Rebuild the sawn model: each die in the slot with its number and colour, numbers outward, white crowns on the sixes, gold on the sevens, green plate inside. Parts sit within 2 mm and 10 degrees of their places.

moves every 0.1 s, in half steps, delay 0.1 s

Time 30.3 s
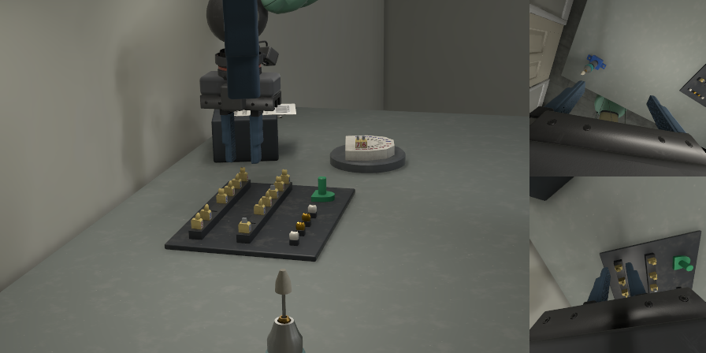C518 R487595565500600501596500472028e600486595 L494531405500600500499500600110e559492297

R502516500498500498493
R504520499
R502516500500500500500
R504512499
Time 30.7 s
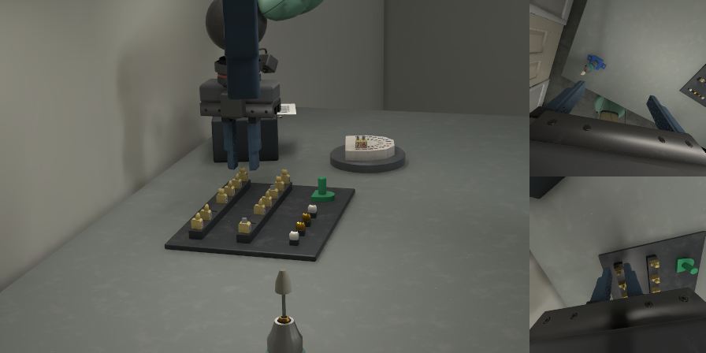C518 R487599565501600499596499472021e599488595 L494531405500600500499500600110e559492297

R504506497
hold
hold
R502496500500500500478
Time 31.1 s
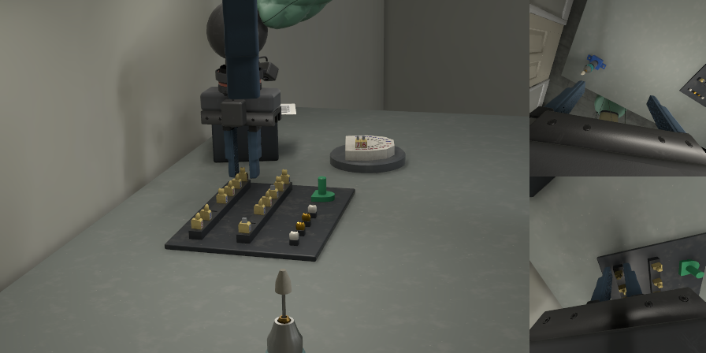C518 R487601565500600500596500472021e598489595 L494531405500600500499500600110e559492297

hold
hold
hold
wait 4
R504492499
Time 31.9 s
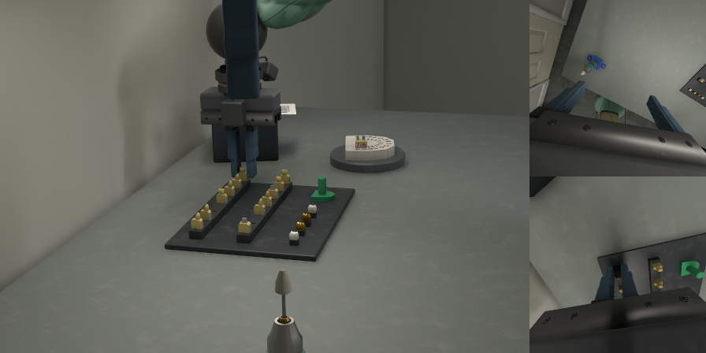C518 R487601565501600500596499472013e598489595 L494531405500600500499500600110e559492297

R504488499
R502486498
R502482498
R502472498
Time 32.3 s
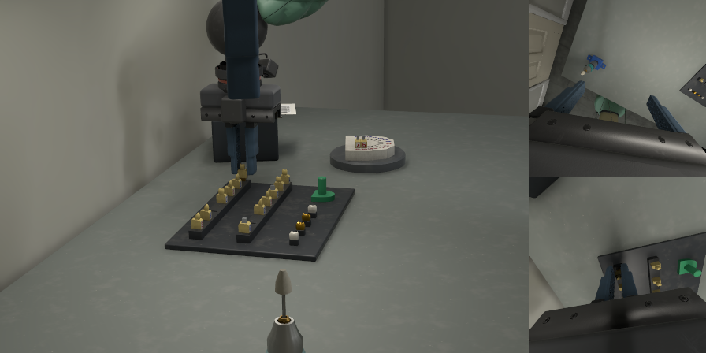C518 R487600565500600500596499472013e599489595 L494531405500600500499500600110e559492297

R504464499500502500500
R511450502500510500500
R518440507500520500500
R533444513500528500500
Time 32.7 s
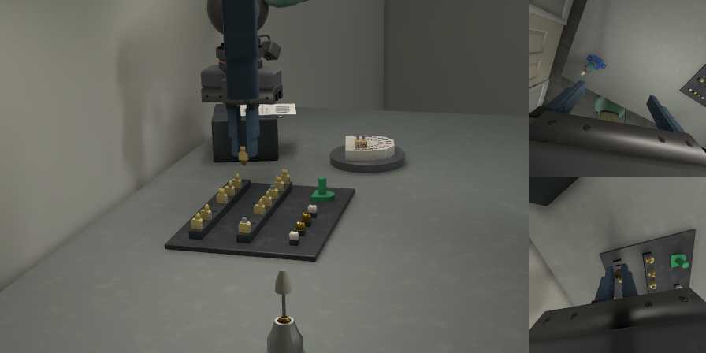C518 R488592566500600500595499467013e601486596 L494531405500600500499500600110e559492297

R547456521500532500500
R557472527502536500500
R561484528502536500500
R563492530500536500500
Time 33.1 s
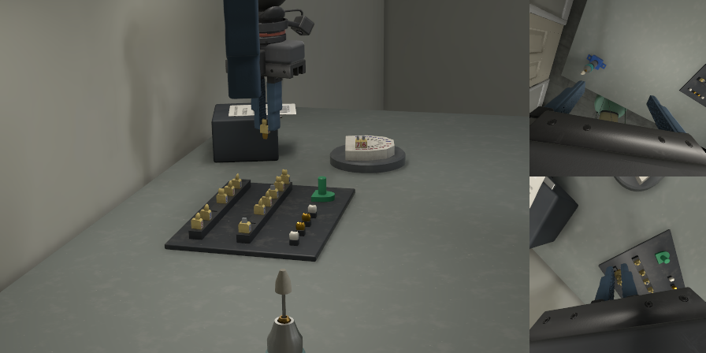C518 R498584571500600500583500445013e612483601 L495531405500600500499500600110e559492297

R563494530500536498500
R563494530500536498500
R563494530500536500500
R566496531500536500500
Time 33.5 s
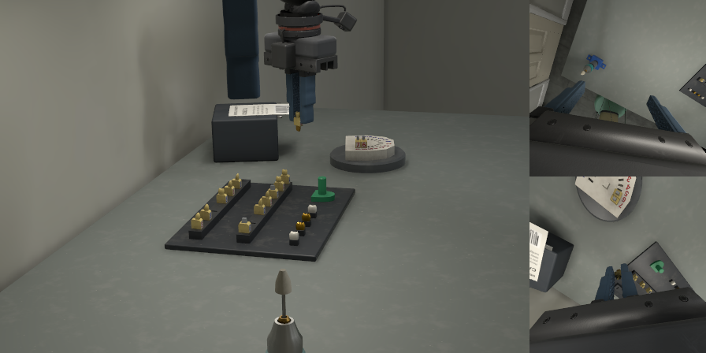C518 R511584578500600500566500425013e627487608 L494531405500600500499500600110e559493297

R565496529500536500500
R563496530502536498500
R561498530502534498500
R554498525500530500500
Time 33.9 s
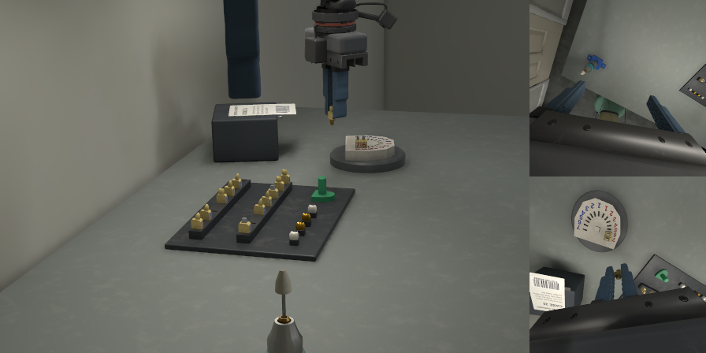C518 R525584584500600500543500410013e643497615 L495531405500600500499500600110e559493297

R552500522500526500500
R552500522502522498500e543616520
R543502518502518498500
R533508512500516498500e517628503
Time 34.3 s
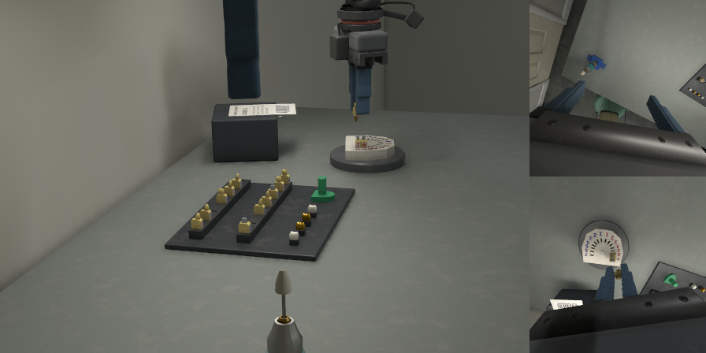C518 R534584589500600500526500403013e656520621 L494531405500600500499500600110e559493297

R531506512500514500500e515596495
R529516510502512500500e513552495
R519528504502510500500e506512499
R510526500e500490502
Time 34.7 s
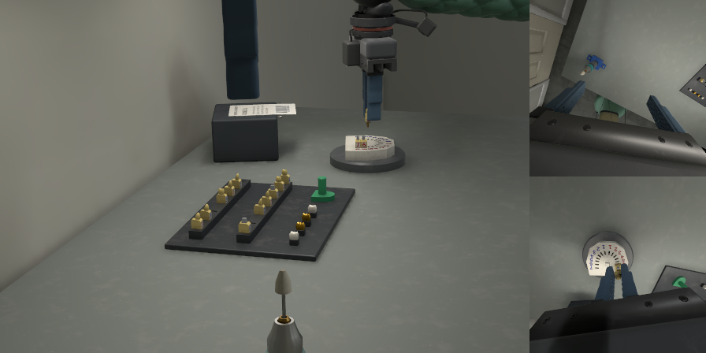C518 R539588591500600499515499401013e661550620 L494531405500600500499500600110e559493297

R506520499e498488502
R504508499e490480502
Re493476504
hold
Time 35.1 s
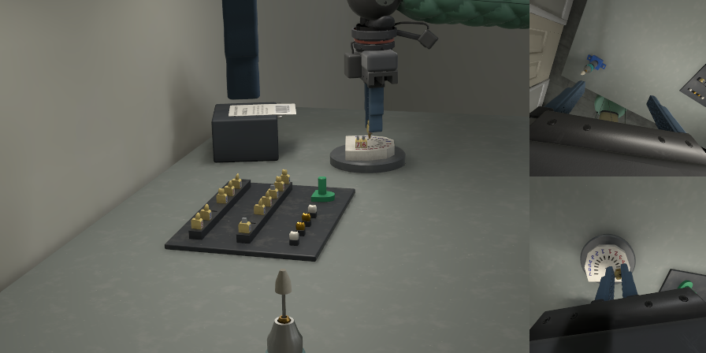C518 R539592592500600500514500401013e662551620 L494531405500600500499500600110e559493297

hold
hold
R504500497
R504504497
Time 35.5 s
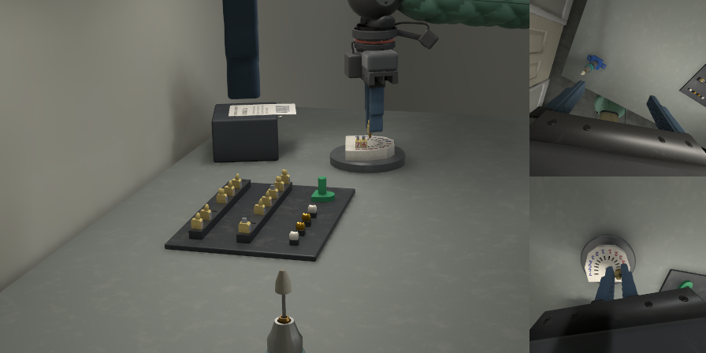C518 R539592592500600500514500401013e662551620 L494531405500600500499500600110e559493297

R502506500
R502508500
R504508497
R505506497
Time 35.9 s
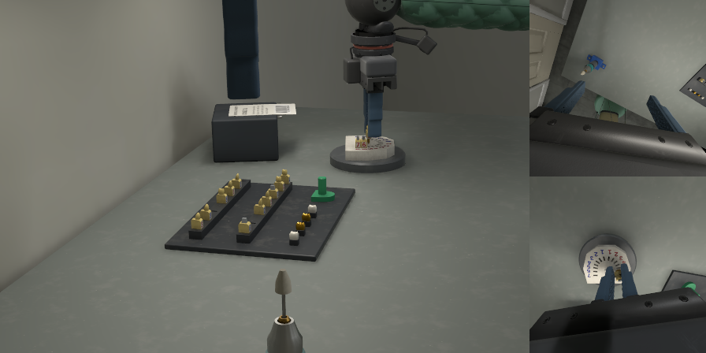C518 R539594592500600500514500401013e662551620 L494531405500600500499500600110e559493297

R505506497
R504506499
R504506499
R504506497
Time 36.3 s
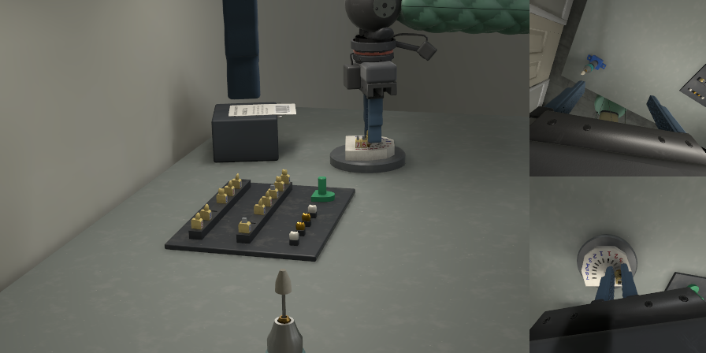C518 R539597592500600500514500401013e662552620 L494531405500600500499500600110e559493297

R505506497
hold
hold
R504498497498500500510
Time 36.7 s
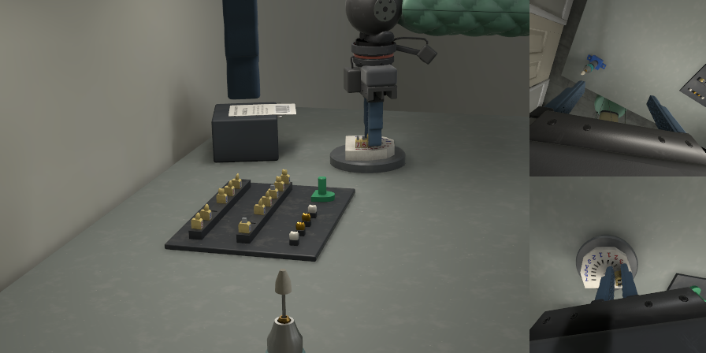C518 R539598592500600500514500401013e662552620 L494531405500600500499500600110e559493297

R504498497498500500505
hold
hold
R506494499
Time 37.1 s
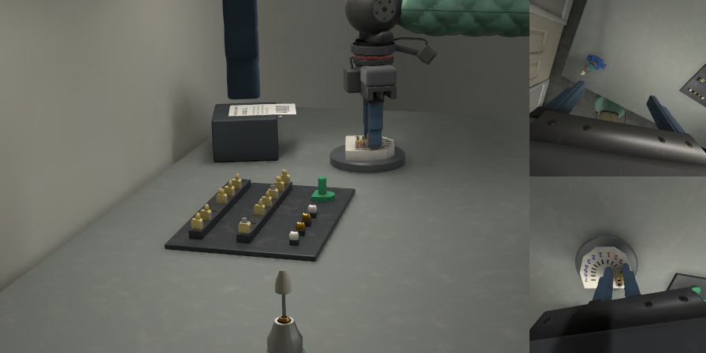C518 R539598592500600499514499401018e662552620 L494531405500600500499500600110e559493297

R506486499
R503476495500498500500
R495462487500494500500
R492458483502490500505e471404510
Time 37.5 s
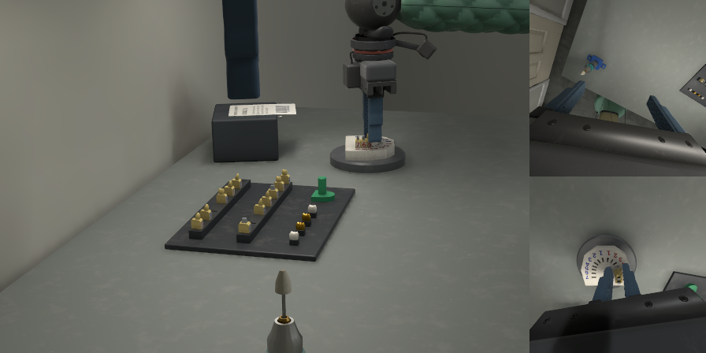C518 R539596591500600499514499401018e662552620 L494531405500600500499500600110e559493297

R495470487502488500500e476364511
R493484487500488500500e470338504
R488492480498486500500e458328494
R485490479498486502500e452354487
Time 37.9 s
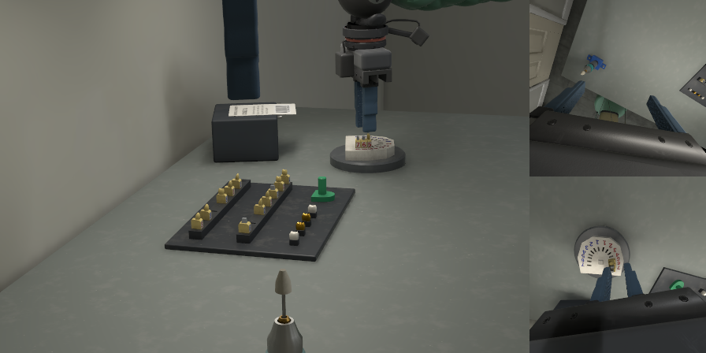C518 R535591588501600500524500403023e658531621 L494531405500600500499500600110e559493297

R483492479500484502503e452382484
R477494470500474500500
R468494462500466500500
R462496457500464500500
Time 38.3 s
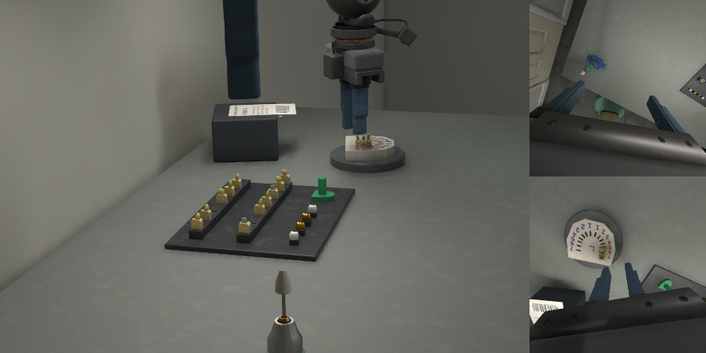C518 R529590582500600500539500408026e650507619 L494531405500600500499500600110e559493297

R462496455498464500500
R464494456498464502500
R463494459500464502503
R463496459500464500500
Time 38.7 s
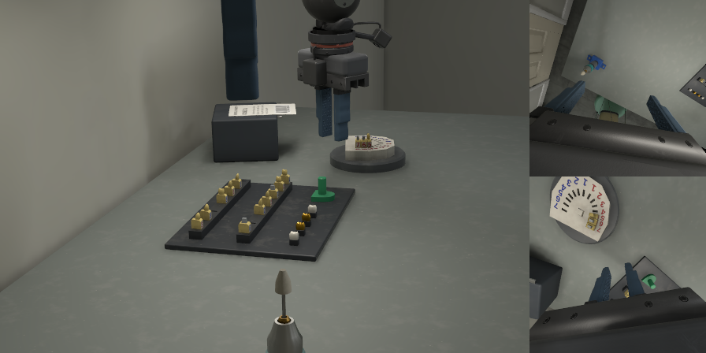C518 R522590574500600500560500420026e636494613 L494531405500600500499500600110e559493297

R462496457500464500500
R462496457500464502500
R462496457500464502500
R465498458500466500500
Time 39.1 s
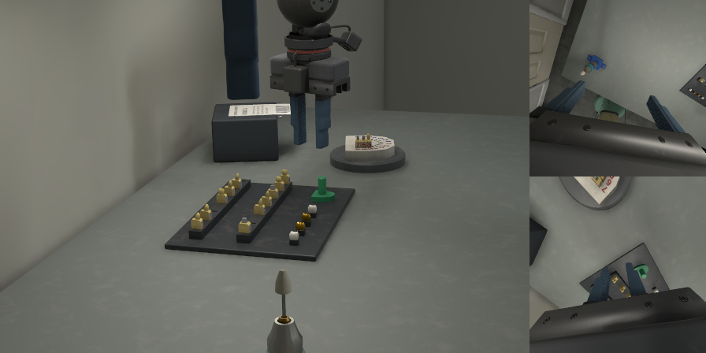C518 R512590564500600500582500442029e623487607 L494531405500600500499500600110e559493297

R465500460500466500500
R468502466500470502500
R473504471500474502500
R478508474498480500500
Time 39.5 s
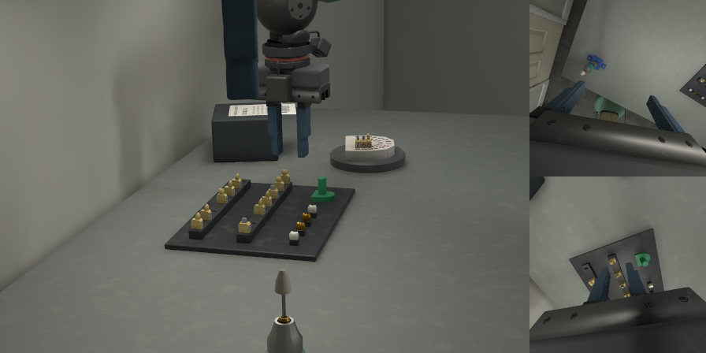C518 R505591557500600501592500461029e613484601 L494531405500600500499500600110e559492297

R485512479500486500500
R494514489500492502500
R499510496
R502502500
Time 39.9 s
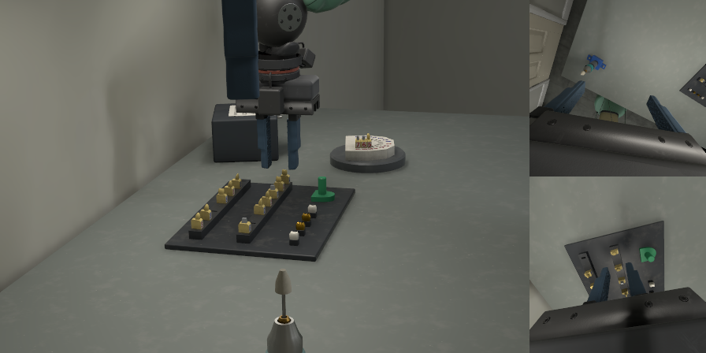C518 R501595553500600500596500472029e607484598 L494531405500600500499500600110e559492297

R502496498500500500500
R502496498
hold
R502498500
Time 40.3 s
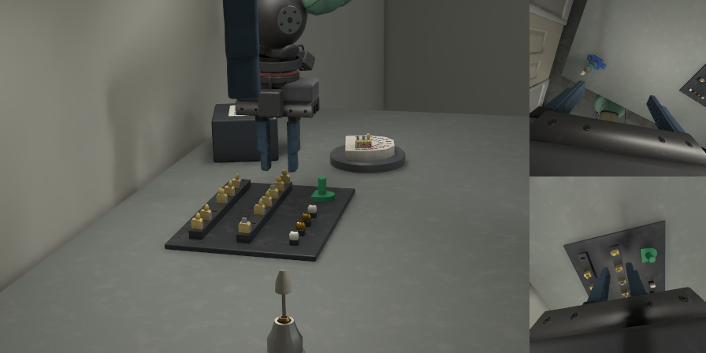C518 R501595553500600500596500472029e607484598 L494531405500600500499500600110e559492297

R502506500
R504516499500500500493
R504520499
R502518500
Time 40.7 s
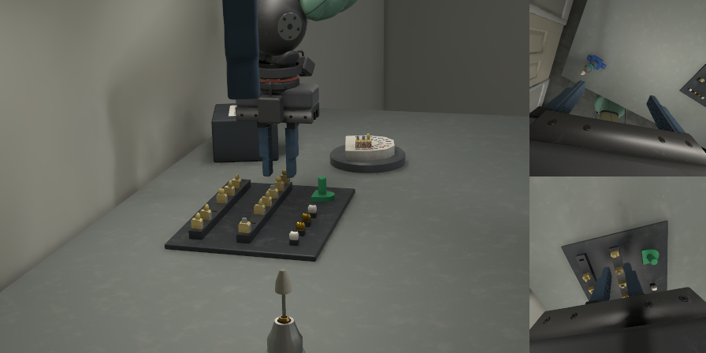C518 R501598553500600500596500472022e606485598 L494531405500600500499500600110e559492297

R502512498
R504506497
R504500497
hold
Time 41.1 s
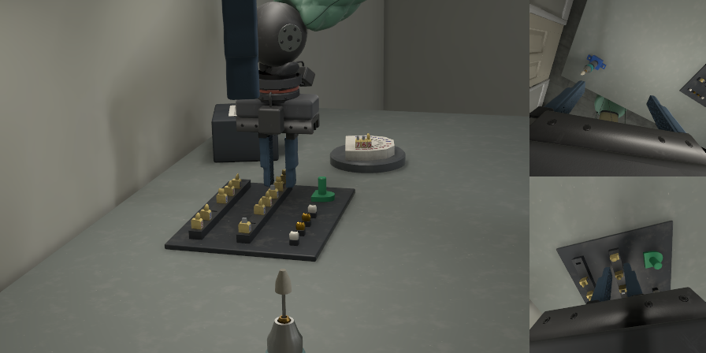C518 R501601553500600500596500472022e605486598 L494531405500600500499500600110e559492297

R502496500500500500478
R502496500
hold
hold
hold
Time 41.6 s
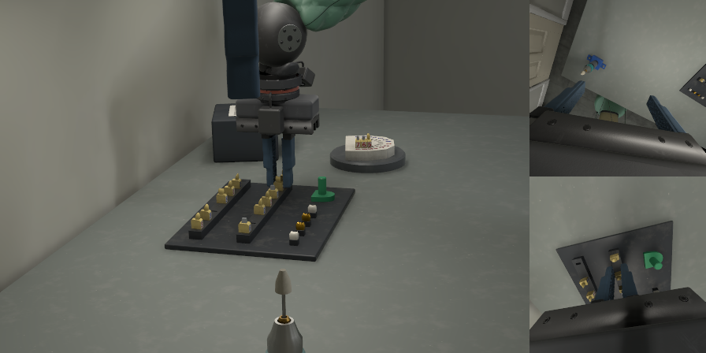C518 R501601553500600500596500472013e604486598 L494531405500600500499500600110e559492297

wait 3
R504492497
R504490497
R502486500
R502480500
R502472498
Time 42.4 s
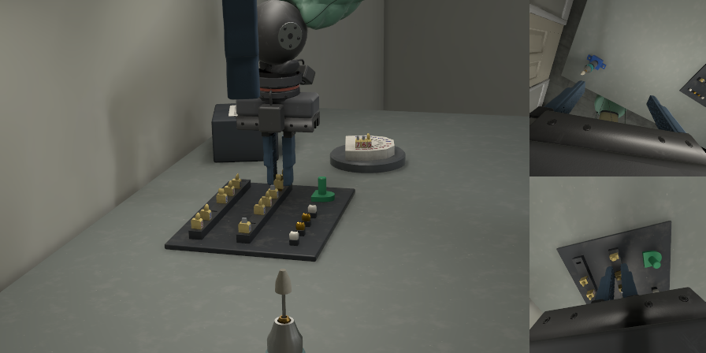C518 R501601553500600500596500472013e605486598 L494531405500600500499500600110e559492297

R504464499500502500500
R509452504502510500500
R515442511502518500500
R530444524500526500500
